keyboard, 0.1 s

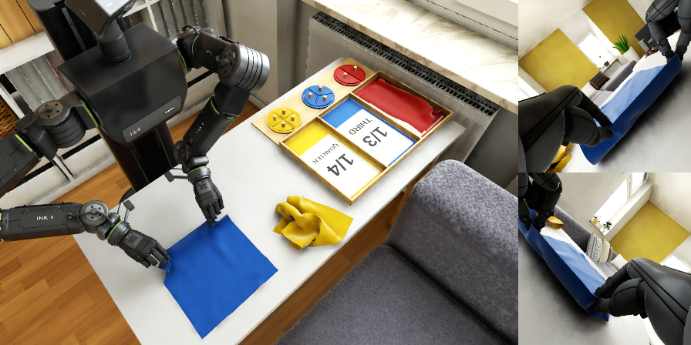R -286 889 368, 44 87 -24, 76 -50 -41, 0, tips 13 33 106, 22 40 105, 5 40 107, -8 36 47, -18 35 43. L -172 888 475, 19 87 -46, -34 49 80, 0, tips 9 -37 104, 15 -42 105, 5 -38 54, -9 -35 48, -18 -35 43. Base. Camera 926, -4 81 58, 100 5 0

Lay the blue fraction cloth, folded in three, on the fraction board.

L> d1 s1 z10 thumb 0 4 1 index -1 -4 0 middle 0 -2 0 little 0 0 1
